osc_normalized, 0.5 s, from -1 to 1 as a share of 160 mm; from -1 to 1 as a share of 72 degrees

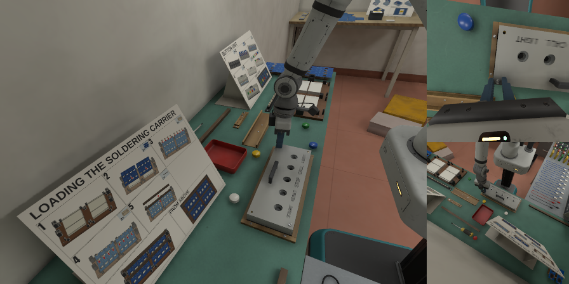R 475 -70 850, 1 0 -100, -10 100 0, 17. Base. Camera 451 613 1370, 30 -73 -61, -94 -33 -6

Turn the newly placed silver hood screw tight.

[-0.003, 0.002, 0.007, 0.000, 0.001, 0.719, 0.69, 0.000, 0.000, 0.000]
